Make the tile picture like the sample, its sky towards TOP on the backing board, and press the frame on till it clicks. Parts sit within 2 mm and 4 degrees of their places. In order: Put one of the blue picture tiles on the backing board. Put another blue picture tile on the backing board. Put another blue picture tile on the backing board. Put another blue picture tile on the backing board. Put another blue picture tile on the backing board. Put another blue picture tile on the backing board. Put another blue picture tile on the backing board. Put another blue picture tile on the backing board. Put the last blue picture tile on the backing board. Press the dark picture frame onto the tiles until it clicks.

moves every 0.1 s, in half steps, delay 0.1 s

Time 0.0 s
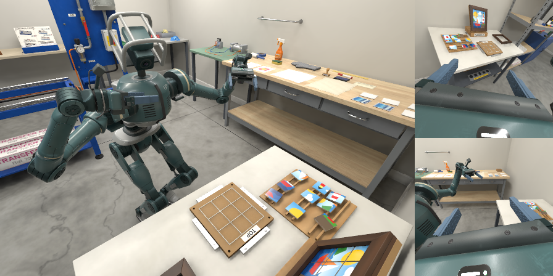C535 R455572404582516555558477422110e366623377 L545593482497533406400493500110e526639567

hold
R500496500 L500496500
R500486500e500486500 L500486500e500486500
R500474500e499474502 L500474500e499474502
R500462500e500462500 L500462500e500462500
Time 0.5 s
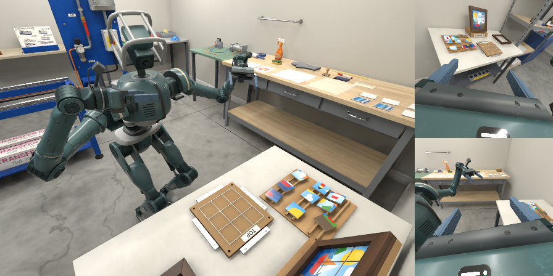C535 R455569404582516555558477421110e366622377 L545590482497533406400493500110e527638567

R500454500e504454498 L500454500e503454499
R500450500e505452496 L500450500e504452498
R500454500e503456499 L500456500e501458498
R500456500e500458500 L500456500e500458500
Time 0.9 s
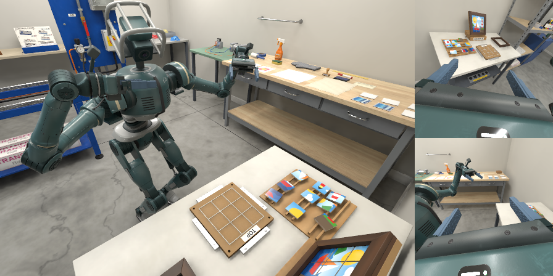C535 R455559404582516555558477422110e367613377 L545580482497533406400493500110e527628567

R500458500e500458500 L500458500e500458500
R500460500e500460500 L500460500e500460500
R500464500e499462502 L500464500e499464502
R500464500e499462502 L500464500e499464502
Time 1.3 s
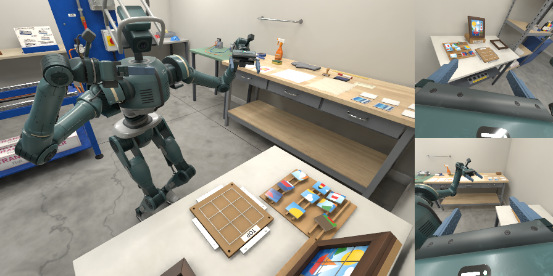C535 R455550404582516555558477422110e367603377 L545571482497533406400493500110e527619567

R500460500e500460500 L500460500e500460500
R500458500e500460500 L500458500e500460500
R500460500e500460500 L500460500e500460500
R500462500e500462500 L500462500e500462500
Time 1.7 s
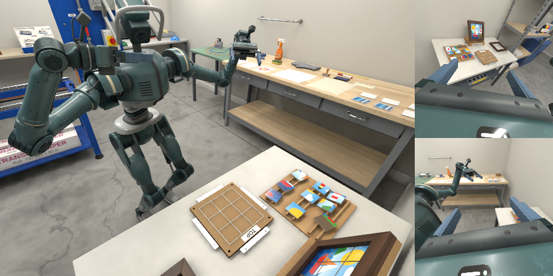C535 R455541404582516555558477421110e367594377 L545562482497533406400493500110e527610567

R500466500e497464501 L500466500e497464501
R500474500e492470504 L500474500e493472503
R500488500 L500488500
hold
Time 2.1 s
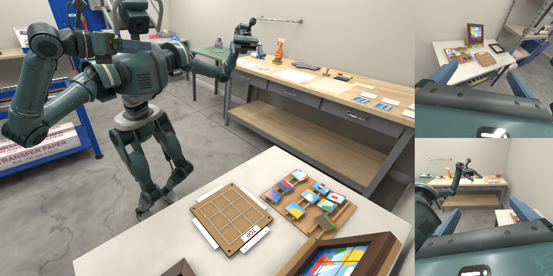C535 R455534404582516555558477422110e366587377 L545555482497533406400493500110e526602567

hold
hold
hold
hold
B504500496
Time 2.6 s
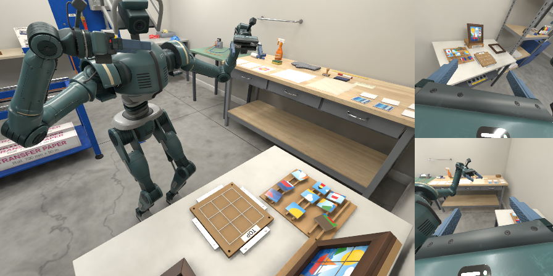C535 R455535404582516555558477422110e366586377 L545556482497533406400493500110e526602567

B514499488
B527497478
B540495469
B549494461
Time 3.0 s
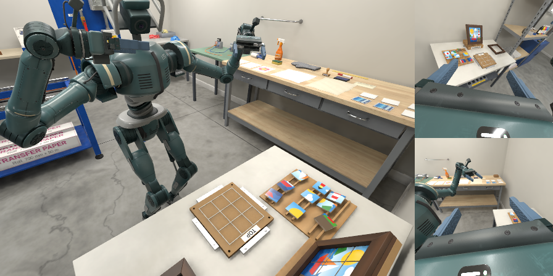C535 R455534399584516552555477420110e366586375 L548555475494533406400493504110e533602559

B556493454
B560492450
R501500498 B561492449
B560492451
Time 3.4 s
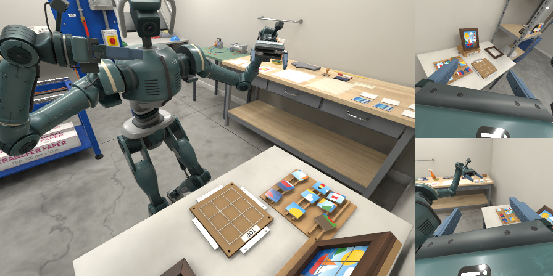C535 R458534377590516541543477413110e366586366 L560556439481533407402493517110e556602526

B556493454
B549494459
B540495467
B529497476
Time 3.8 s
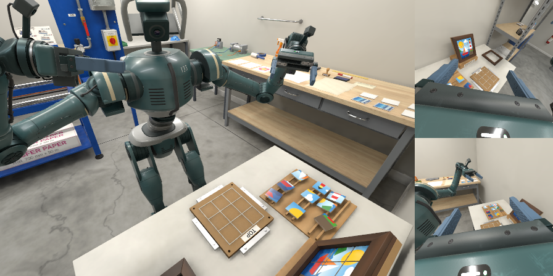C535 R457535354595516527531478408110e364586356 L567556400468533411405493531110e575602487

B516498486
hold
hold
hold
